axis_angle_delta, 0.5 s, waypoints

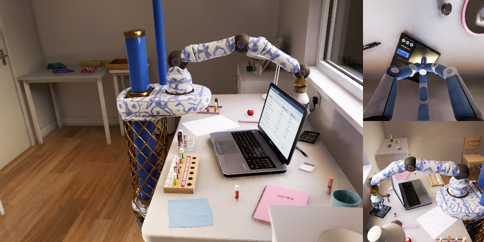R 680 -70 84, 0 -1 -100, 50 87 -1, 10, tips 0 -13 146, 10 5 146, -13 7 146. Base. Camera 307 -1600 695, -14 92 -37, 99 13 -5

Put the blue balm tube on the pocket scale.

position: 0.0 0.0 -0.1; rotation: -0.06 -1.00 -0.05 0.1; gripper: 1.5; thumb: 0.0 -0.3 0.0; index: 0.3 0.2 0.0; middle: -0.3 0.2 0.0
base: 0.0 0.0 0.0
